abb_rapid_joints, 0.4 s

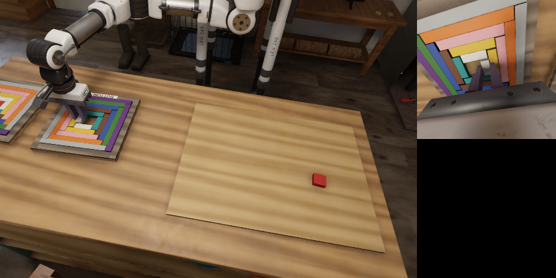R joints 84 95 -91 74 -85 91 -13, 658 -450 40, -1 0 -100, 6 -100 0, 17. Torso joints 577. Base. Camera 1125 13 641, -61 -6 -79, -17 98 6
MoveAbsJ [84.1,94.6,-90.7,74.1,-85.4,91.2,-13.2], vmax, fine, tool0;
g_MoveTo 16.5;
Set_torso [577.4];
Set_base [0.0,0.0,0.0];

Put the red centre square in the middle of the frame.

MoveAbsJ [84.0,94.5,-90.7,73.8,-85.4,91.1,-13.4], vmax, fine, tool0;
g_MoveTo 31.5;
